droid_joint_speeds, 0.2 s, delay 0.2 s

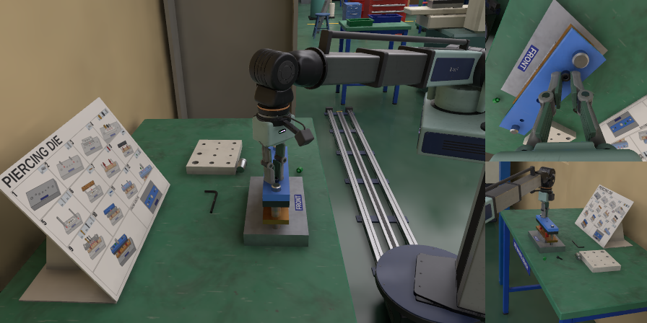R joints -61 99 164 164 0 -99 -90, 428 679 146, 0 0 -100, 48 88 0, 12. Torso joints 614. Base. Camera 175 1352 556, 39 -80 -46, -91 -42 -4

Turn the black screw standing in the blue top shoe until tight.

[-0.02, 0.00, -0.005, -0.005, 0.00, 0.00, 2.11, 1.00, 0.000, 0.000, 0.000, 0.00]
